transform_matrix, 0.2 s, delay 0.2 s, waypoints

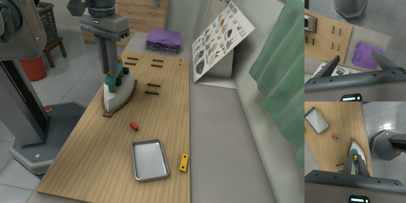R 406 -419 155, 0 -1 -100, -69 72 0, 19. L 660 -14 263, 0 0 -100, 0 100 0, 128. Base. Camera 394 -882 448, 24 69 -68, 96 -28 6
right matrix: -0.724 -0.690 -0.001 0.406 -0.690 0.724 -0.006 -0.419 0.005 -0.004 -1.000 0.155; gripper: 0.019
left matrix: -1.000 0.000 -0.002 0.660 0.000 1.000 0.002 -0.014 0.002 0.002 -1.000 0.263; gripper: 0.128
base: 0.000 0.000 0.000

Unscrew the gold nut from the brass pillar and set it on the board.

right matrix: -0.137 -0.991 0.002 0.407 -0.991 0.137 -0.004 -0.418 0.004 -0.003 -1.000 0.154; gripper: 0.000
left matrix: -1.000 -0.001 -0.001 0.660 -0.001 1.000 0.001 -0.014 0.001 0.001 -1.000 0.263
